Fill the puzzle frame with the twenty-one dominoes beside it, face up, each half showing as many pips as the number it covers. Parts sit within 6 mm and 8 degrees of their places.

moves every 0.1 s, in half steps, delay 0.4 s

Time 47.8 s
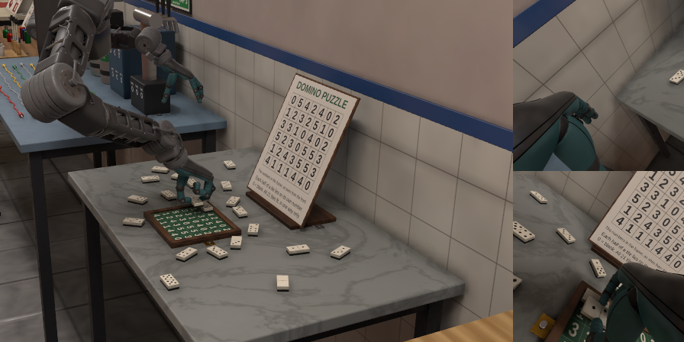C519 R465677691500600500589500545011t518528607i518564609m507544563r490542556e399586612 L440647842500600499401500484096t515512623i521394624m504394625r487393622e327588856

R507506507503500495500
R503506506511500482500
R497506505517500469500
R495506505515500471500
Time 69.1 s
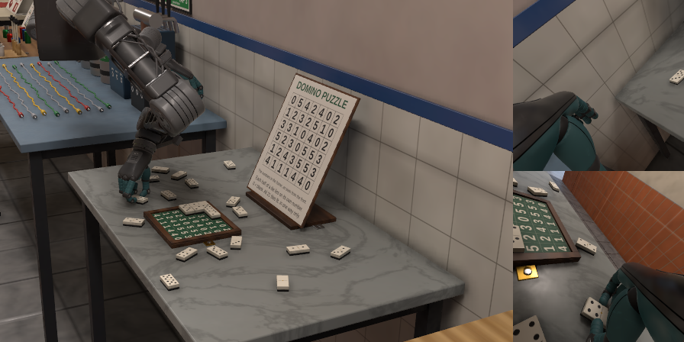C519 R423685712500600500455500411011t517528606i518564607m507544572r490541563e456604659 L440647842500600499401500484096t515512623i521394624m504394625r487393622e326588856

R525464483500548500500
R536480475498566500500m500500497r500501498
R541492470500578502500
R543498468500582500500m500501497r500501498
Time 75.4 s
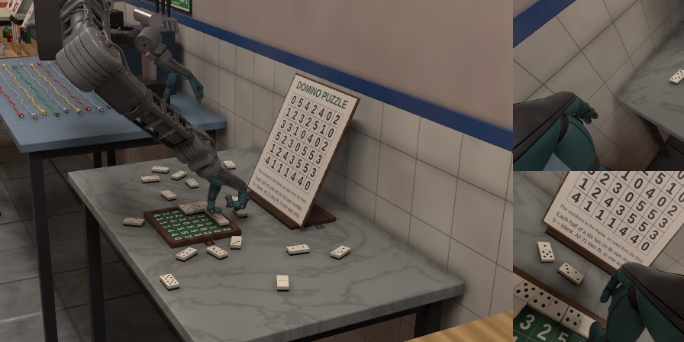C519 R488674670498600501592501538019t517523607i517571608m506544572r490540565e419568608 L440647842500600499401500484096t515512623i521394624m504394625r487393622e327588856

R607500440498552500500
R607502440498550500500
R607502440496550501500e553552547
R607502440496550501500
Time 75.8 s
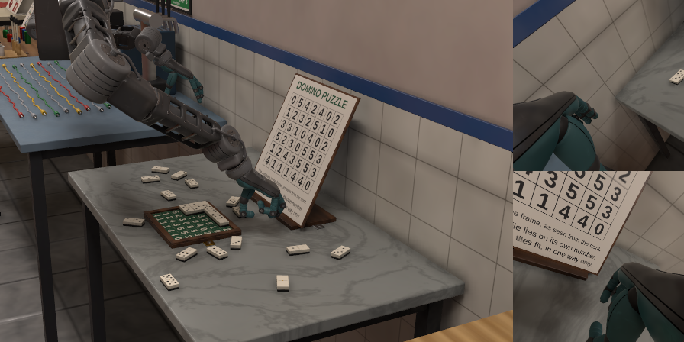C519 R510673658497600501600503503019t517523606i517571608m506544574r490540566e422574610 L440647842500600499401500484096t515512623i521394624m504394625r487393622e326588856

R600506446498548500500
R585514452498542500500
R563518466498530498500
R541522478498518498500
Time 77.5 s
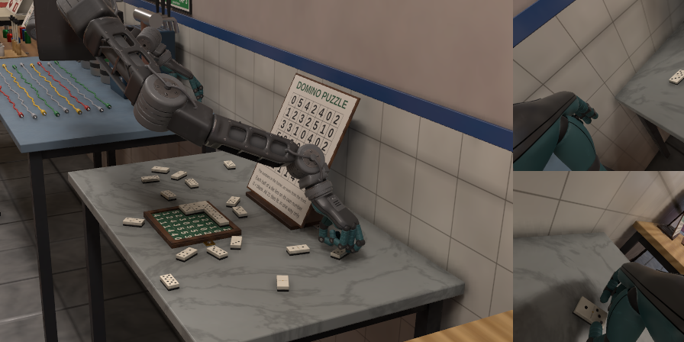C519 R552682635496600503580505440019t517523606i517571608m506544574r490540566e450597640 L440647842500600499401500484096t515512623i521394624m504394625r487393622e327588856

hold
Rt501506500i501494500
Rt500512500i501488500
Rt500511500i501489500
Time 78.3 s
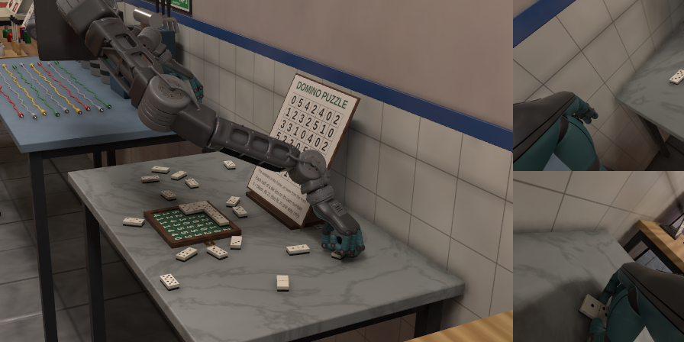C519 R553684636496600503580505440010t517529607i517565609m506544574r490540566e451598642 L440647842500600499401500484096t515512623i521394624m504394625r487393622e327588856

R500496500t500504498i501495498m500500497r500500497
R500488500t500506498i501493498m500500497r500500497
R496470503500496500500m500500497
R487454506500488500500m500500497r500500497
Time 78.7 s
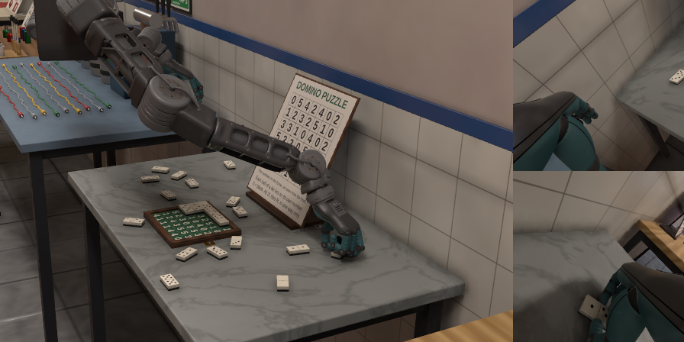C519 R552685636496600503580505440011t518527606i518564607m506544572r490540564e451598642 L440647842500600499401500484096t515512623i521394624m504394625r487393622e327588856

R468454516500470500500m500500497r500501497
R448464528502454502500
R428480539502438502500m500500497r500501498e444454425
R417490545502426502500
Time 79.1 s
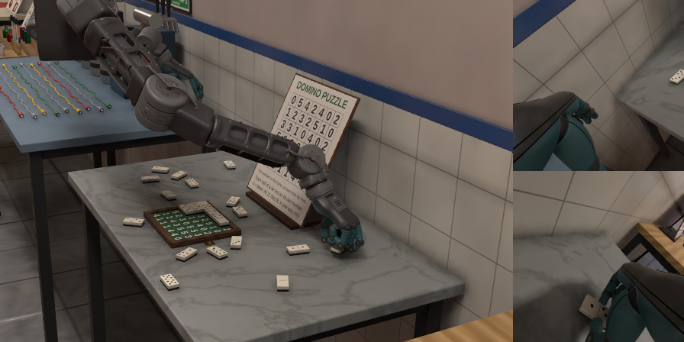C519 R552680636496600502581505442010t518528606i517564608m506544568r490540560e449597640 L440647842500600499401500484096t515512623i521394624m504394625r487393622e327588856

R411498546503420504500
R409500549503420504500m500501498r500501499
R411502548502422502500
R415500546502422502500
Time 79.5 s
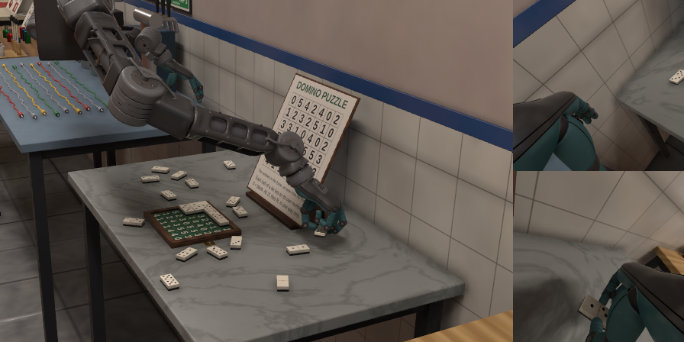C519 R539673643496600500597504477010t518529607i517564609m506544565r490541557e438590625 L440647842500600499401500484096t515512623i521394624m504394625r487393622e327588856

R418500543502426502500
R422500542504430501500
R418502543502428502500
R415500546502422502500
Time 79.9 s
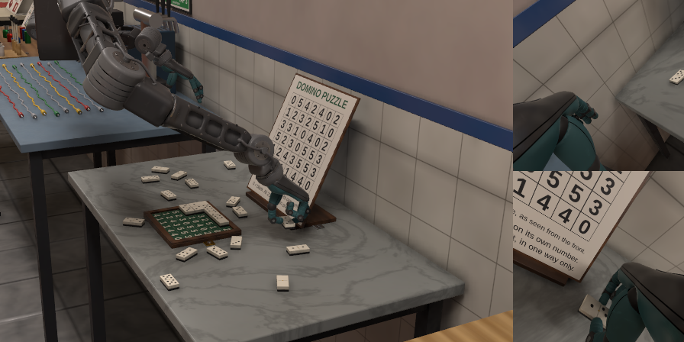C519 R520673653495600497593505535011t518529607i517564609m506545563r490542556e429579614 L440647842500600499401500484096t515512623i521394624m504394625r487393622e327588856

R413498548502420502500
R413498550502420502500
R411500548502420502500e504500501
R413502548502418502500
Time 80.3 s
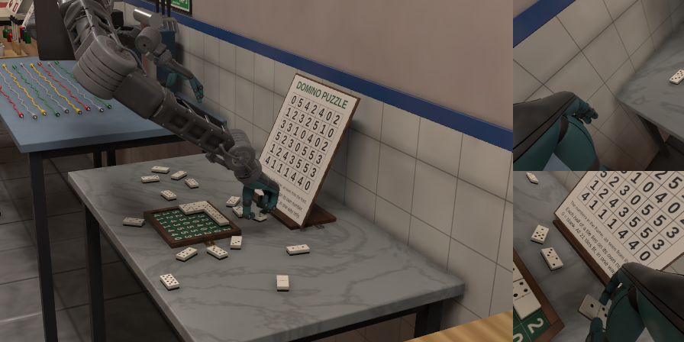C519 R502673662497600495561506579011t518529607i517564609m506545562r490542556e426572611 L440647842500600499401500484096t515512623i521394624m504394625r487393622e327588856

R420504543502424502500
R426508540501432504500
R441512533500446502500
R460516523500462500500t499505498i501492496r500501499
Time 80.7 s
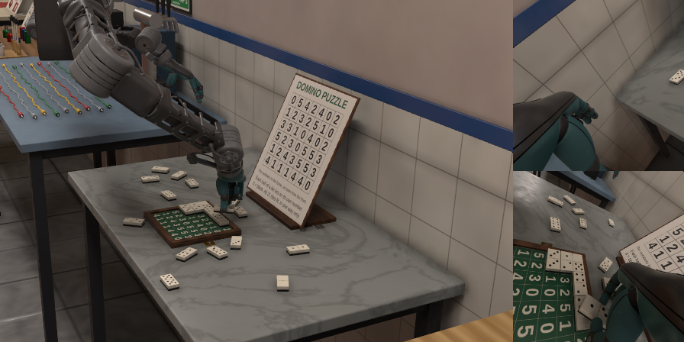C519 R483673673501600495506505600011t518529607i517564609m506545562r490542556e424571610 L440647842500600499401500484096t515512623i521394624m504394625r487393622e327588856

R478514512500478502500
R492506503
hold
hold
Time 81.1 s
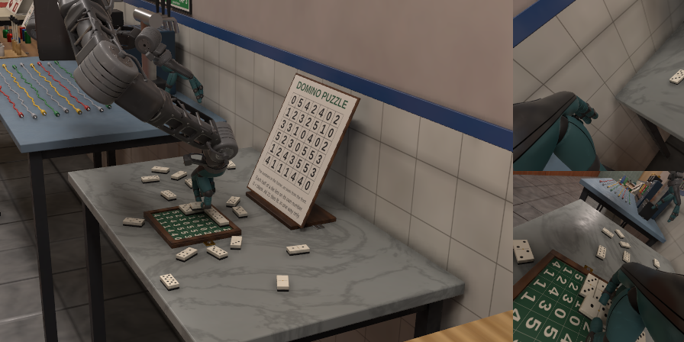C519 R469675681503600496460505592011t518529607i517564609m506545562r490542556e426575612 L440647842500600499401500484096t515512623i521394624m504394625r487393622e327588856

R500502500
R499506504499502496500
R499512506501504494500
R501512506
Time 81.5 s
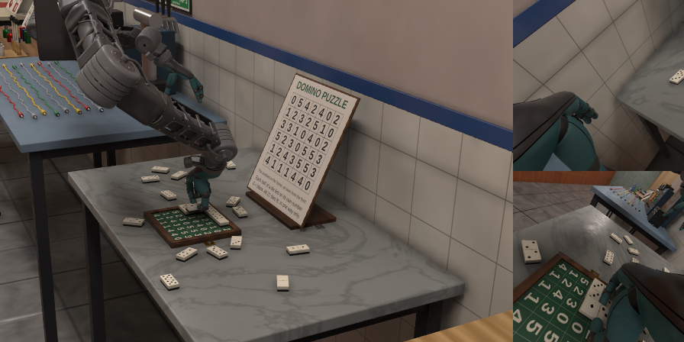C519 R467676682502600496455505589011t517529607i517564609m506545562r490543555e427577613 L440647842500600499401500484096t515512623i521394624m504394625r487393622e327588856

R501512504
R503508508
R504506509502500502500
R503506506518500509500
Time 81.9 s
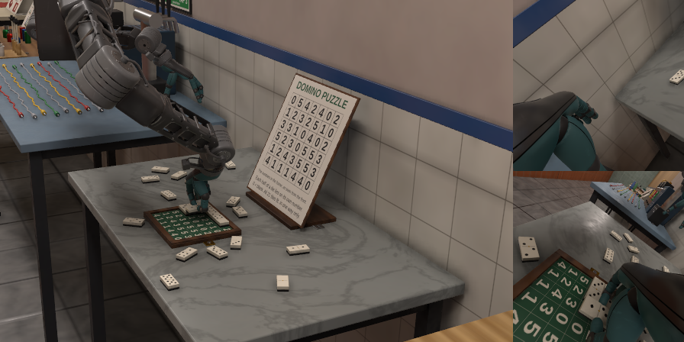C519 R467678683505600496456506590011t517529607i517564609m506545562r490543555e426578613 L440647842500600499401500484096t515512623i521394624m504394625r487393622e327588856

R504506497533500516500
R503506495531500517500
R504506497522500510500
R502504500511500504500
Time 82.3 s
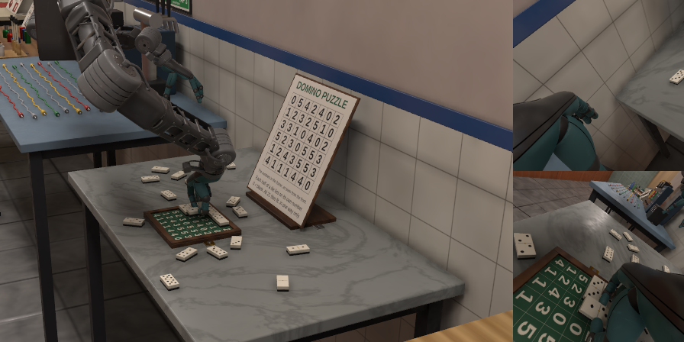C519 R467680685503600498456503590011t517528607i518564608m506545562r490543555e427580614 L440647842500600499401500484096t515512623i521394624m504394625r487393622e327588856

hold
hold
R502500502t500504498i501494497
Rt500501499i500498499
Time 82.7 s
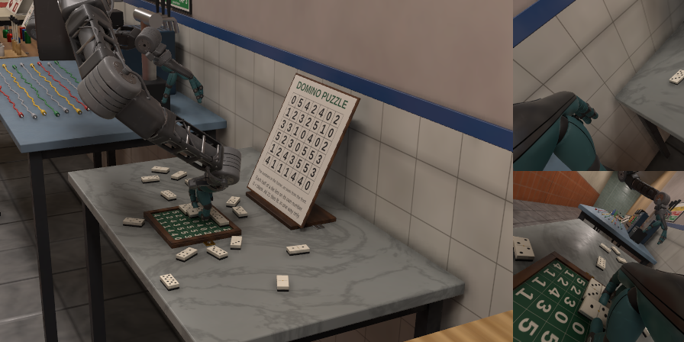C519 R467681684494598518457481588011t517528607i518564608m506545562r490543555e427584615 L440647842500600499401500484096t515512623i521394624m504394625r487393622e327588856

R502498502t500499500i500501500
R502496502t499496500i499503500
R500490502t499494501i499505500
R500482500t499496500i499505500m500499505r500498504
R500478498m500499506r500497506
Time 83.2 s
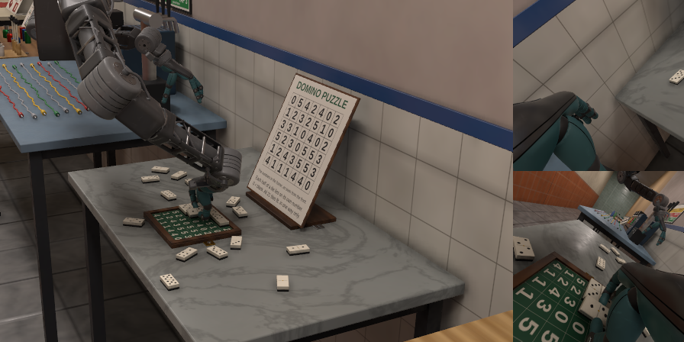C519 R467681684493598519457480588011t518528607i518564608m506545562r490543555e427584615 L440647842500600499401500484096t515512623i521394624m504394625r487393622e327588856

R500476500496500499500t500501499m500501507r500498508
R499476504479500494500m500500506
R497478507465500488500m500500505r500500504
R499486504474500488500
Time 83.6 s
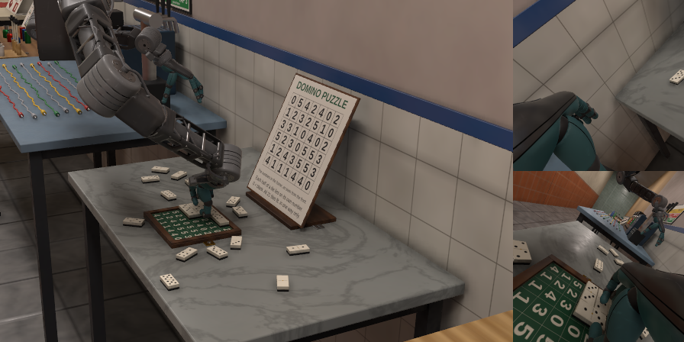C519 R467678685494598519457480588019t517523607i517570608m506544565r490542558e426583615 L440647842500600499401500484096t515512623i521394624m504394625r487393622e327588856

Rm500500502r500500502
hold
hold
B500500499
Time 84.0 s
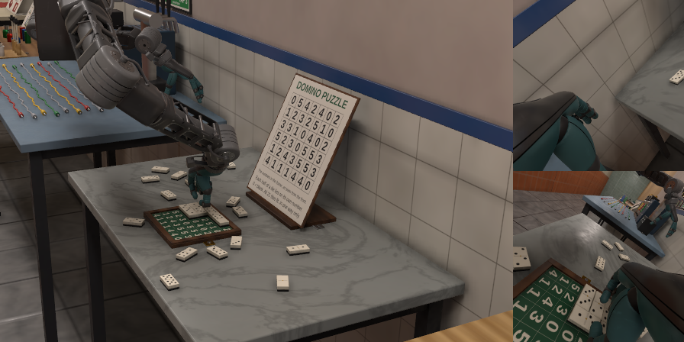C519 R467673685499600502456498590018t517524606i517570608m506544573r490541565e426578613 L440647842500600499401500484096t515512623i521394624m504394625r487393622e327588856

B500500489
B500500472
B500500456
B500500446
B500500446
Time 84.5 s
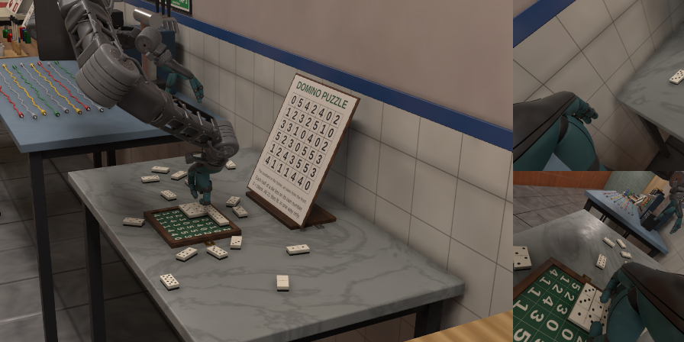C519 R467673685500600500456500590018t517524606i517570608m506544574r490541566e426577612 L440647842500600499401500485096t515512623i521394624m504394625r487393622e327588856

B500500455
B500500471
hold
hold
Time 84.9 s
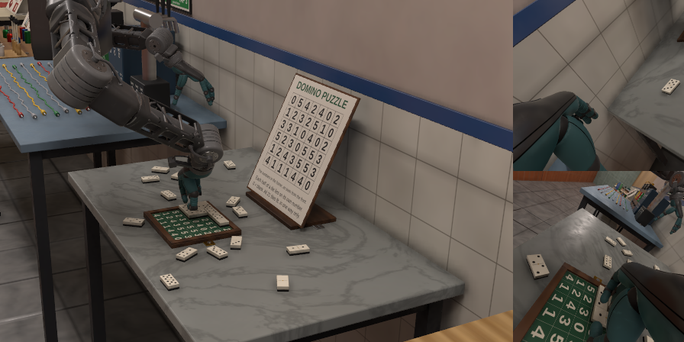C519 R460673675500600500467500595018t517524606i517570608m506544574r490541566e410577608 L451647835500600499400500496096t515512623i521394624m504394625r487393622e340588861

hold
hold
hold
R497500507
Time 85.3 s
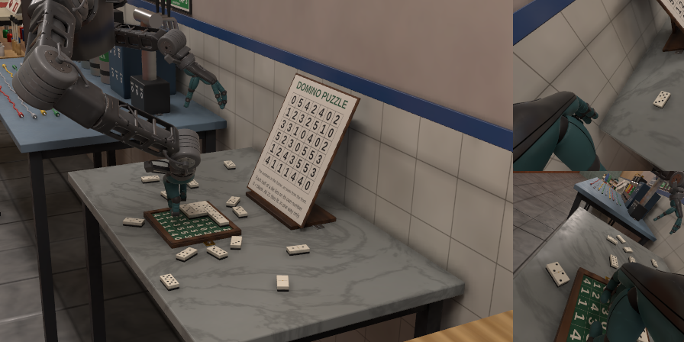C519 R453673667501600500477500597018t517524606i517570608m506544574r490541566e397577606 L459647827500600499400500506096t515512623i521394624m504394625r487393622e352588865

R495500519
R487500543500498500500
R481500566
R473500588500496500500
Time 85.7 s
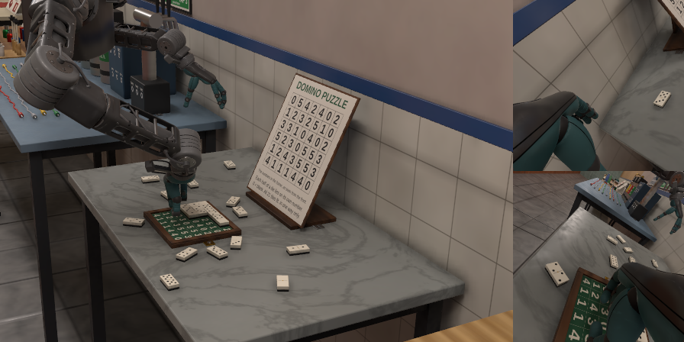C519 R453673668500600500476500597018t517524606i517570608m506544574r490541566e398577606 L459647828500600499400500505096t515512623i521394624m504394625r487393622e351588865

R470500605500496500500
R467500612500496500500
R467500613500494500500
R467500612
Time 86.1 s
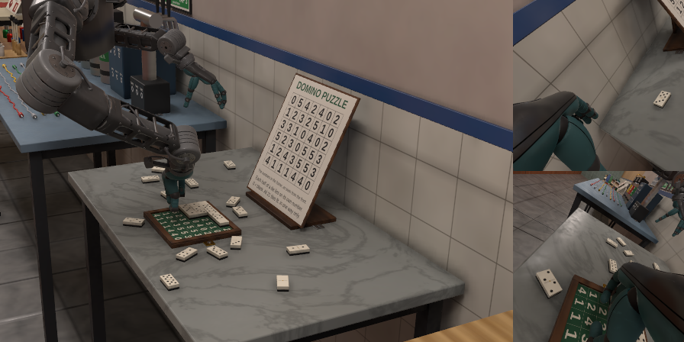C519 R450673677500600500475500597018t517524606i517570608m506544574r490541566e399580607 L459647828500600499400500505096t515512623i521394624m504394625r487393622e351588865

R467500613502496500500
R466500614502496500500
R467500612500496500500e533560561
R467500612500494500500
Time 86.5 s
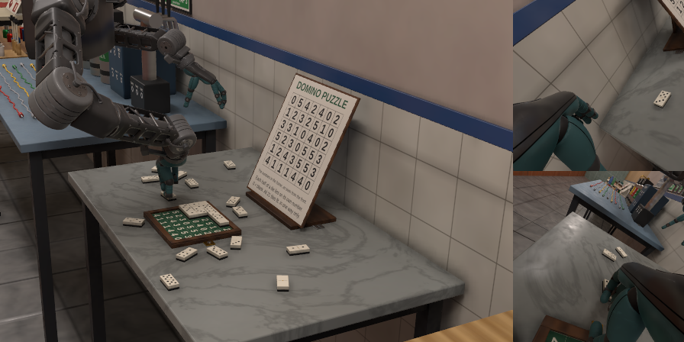C519 R443673700500600500472500596018t517524606i517570608m506544574r490541566e403590613 L459647828500600499400500505096t515512623i521394624m504394625r487393622e351588865

R469502609
R469508601502496500500
R473514588
R481520564500498500500
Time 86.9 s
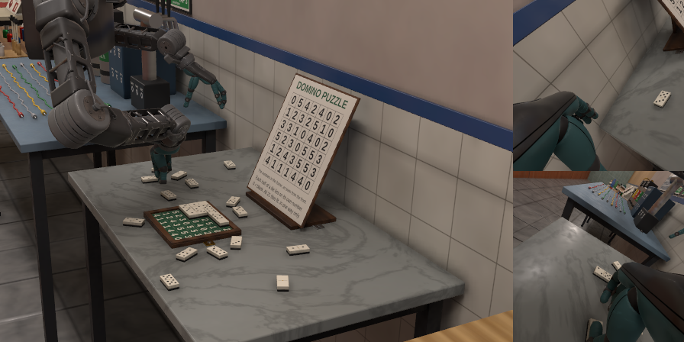C519 R436673725500600500469500595018t517524606i517570608m506544574r490541566e409604625 L459647828500600499400500505096t515512623i521394624m504394625r487393622e351588865

R487522541500498500500
R493522519
R499520504
R500512500
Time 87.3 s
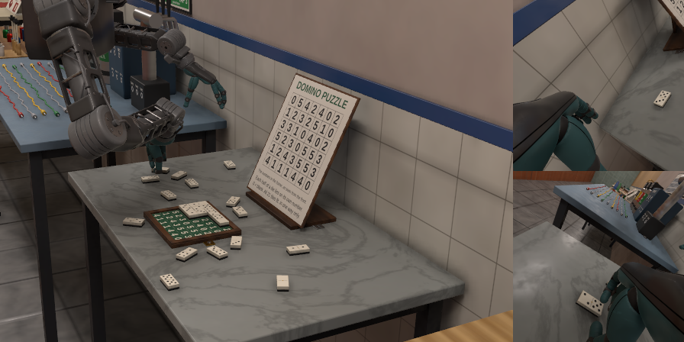C519 R430675747500600500466500594018t517524606i517570608m506544574r490541566e414616641 L459647828500600499400500505096t515512623i521394624m504394625r487393622e351588865

hold
hold
hold
R491506497500498500500
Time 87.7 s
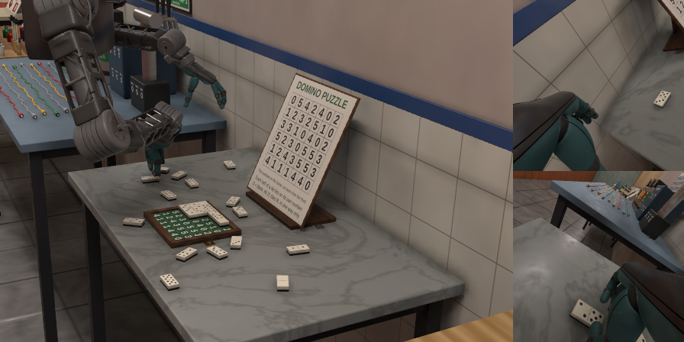C519 R429680753500600500465500594018t517524606i517570608m506544574r490541566e414619646 L459647828500600499400500506096t515512623i521394624m504394625r487393622e351588865

R485512497
R489518498
R498520498
R502514500
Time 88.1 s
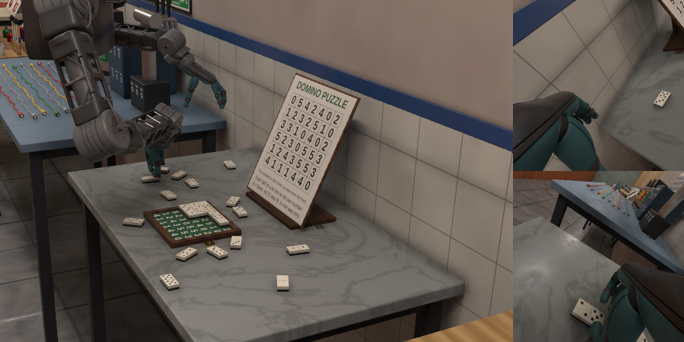C519 R428680753500600500465500594018t517524606i517570608m506544574r490541566e414619646 L459647828500600499400500505096t515512623i521394624m504394625r487393622e351588865

hold
hold
hold
Rt501512500i502488500
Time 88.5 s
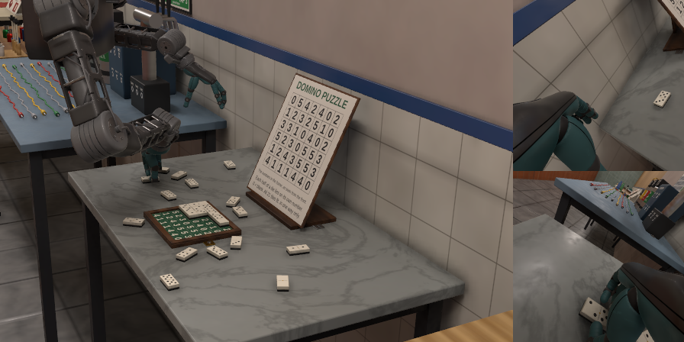C519 R427684753500600500464500593018t517524606i517570608m506544574r490541566e413619646 L459647828500600499400500505096t515512623i521394624m504394625r487393622e351588865

hold
Ri501494500
Rt500498498i500498497
Rt500500497i500495496m500500498r500500498
Rt500502497i501493496m500500497r500500497
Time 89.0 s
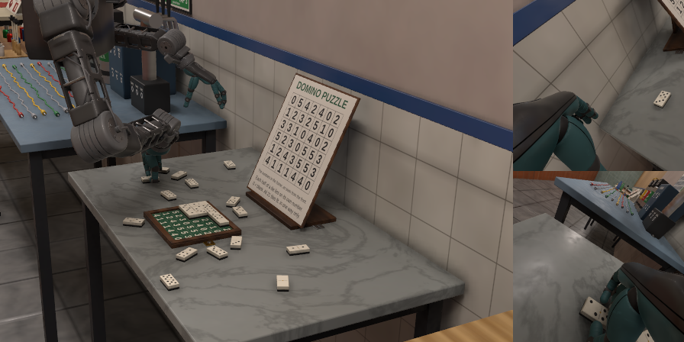C519 R427684753500600500464500593014t517526607i517568608m506544574r490541566e413620647 L459647828500600499400500505096t515512623i521394624m504394625r487393622e351588865

R500498500i501495498m500500497r500500497
R500492500t500506498i501493498m500500497r500500497
R502478498500502500500m500500497r500500497
R506460491500506500500i501493497m500500497r500500497
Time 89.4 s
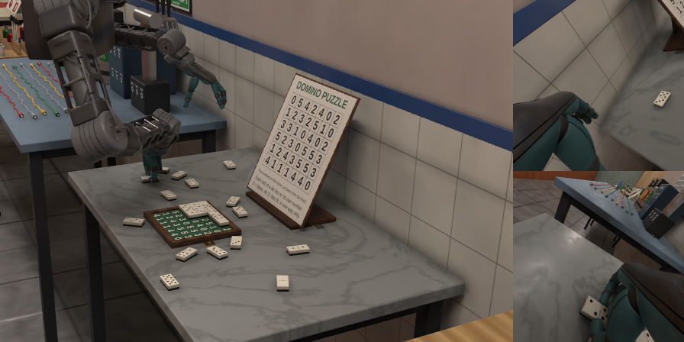C519 R427684753500600500464500593011t517527606i518564608m506544574r490541566e413619646 L459647828500600499400500505096t515512623i521394624m504394625r487393622e351588865

R518452474500514500500m500500497r500500497
R530458452500526500500
R542472429500538500500m500500497r500501497
R551486410498548500500
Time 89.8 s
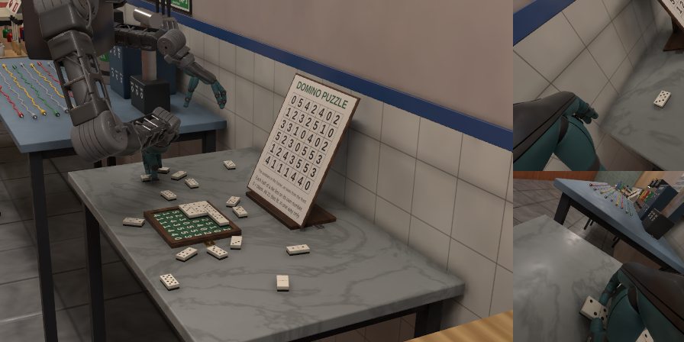C519 R427682753500600500465500594011t517528607i518564608m506544569r490541562e413619646 L459647828500600499400500505096t515512623i521394624m504394625r487393622e351588865

R559496400498554500500m500500497
R561500398500556500500m500501498r500501499
R561500398500556498500
R561500398500556498500
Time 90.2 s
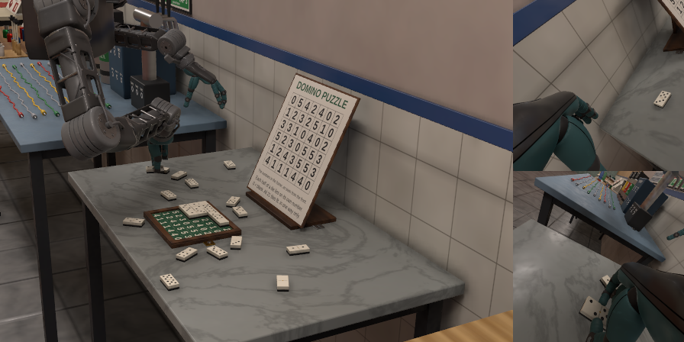C519 R433673743500600501483499599011t517528607i518564608m506544566r490541558e409614635 L459647828500600499400500506096t515512623i521394624m504394625r487393622e351588865

R561500400500556498500
R563500399498554500500
R563502399498554500500
R563502397500556498500
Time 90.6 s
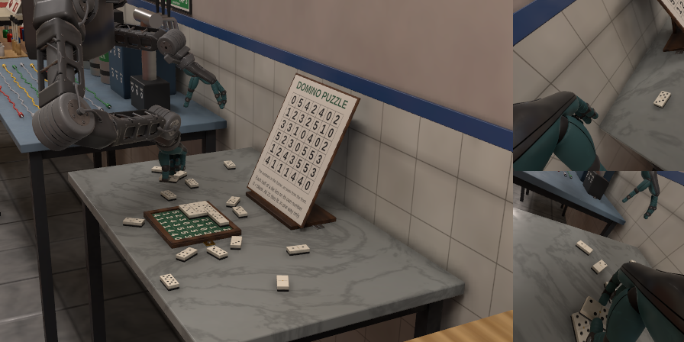C519 R446673720500600500525500597011t517528607i518564608m506545563r490542556e399602620 L459647828500600499400500506096t515512623i521394624m504394625r487393622e351588865

R558504402500554498500
R552508414498548498500
R543514431498538498500
R530518452500526500500
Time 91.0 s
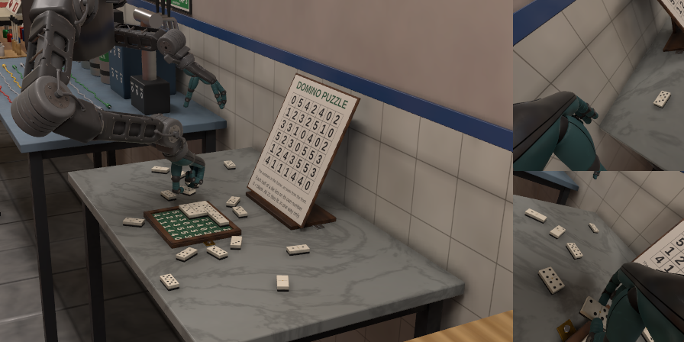C519 R459672698499600500562500578011t517528607i518564608m506545563r490542556e392592612 L459647828500600499400500506096t515512623i521394624m504394625r487393622e351588865

R515516473500516500500
R506508489
hold
hold
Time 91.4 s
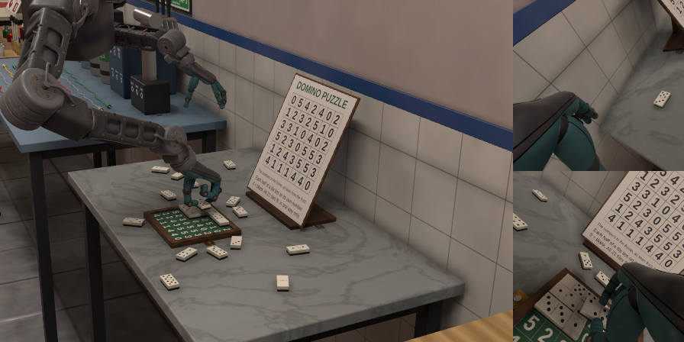C519 R471674679500600500586500552011t517528607i518564608m506545563r490542556e388589610 L459647828500600499400500505096t515512623i521394624m504394625r487393622e351588865

R502506498499500504500
R504510497499498508500
R506512499
R502512502
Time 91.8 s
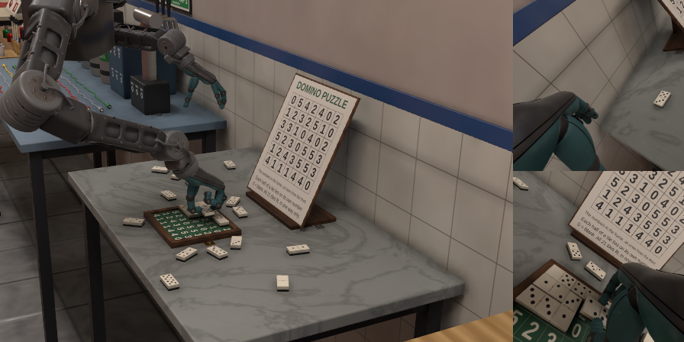C519 R473676675500600500589500545011t517528607i517564608m506545563r490542556e387590611 L459647828500600499400500505096t515512623i521394624m504394625r487393622e351588865

R501510506
R502506510502500498500
R501506506509500480500
R498506500518500464500
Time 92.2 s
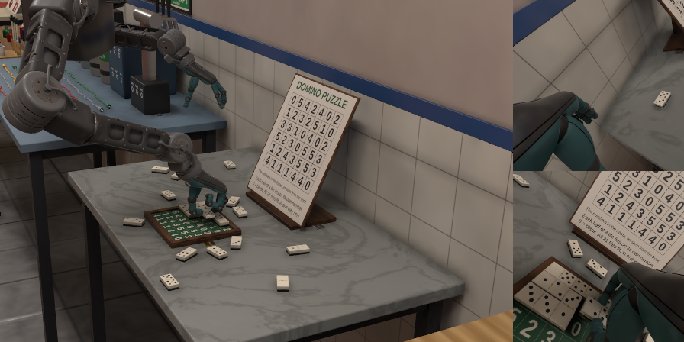C519 R473678674497600500589503546011t517528607i517564608m506545563r490542556e389591611 L459647828500600499400500505096t515512623i521394624m504394625r487393622e351588865

R496504501519500468500
R498504502513500479500
hold
hold
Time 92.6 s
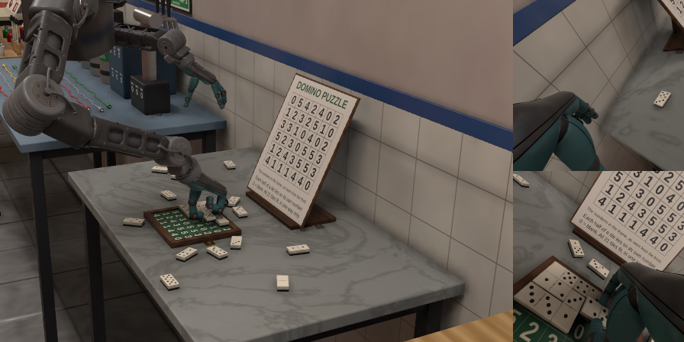C519 R474680675502600503589497546011t517528607i518563608m506545563r490543556e387593612 L459647828500600499400500506096t515512623i521394624m504394625r487393622e351588865

R502500502500500498500
hold
hold
Rt500504497i501495498
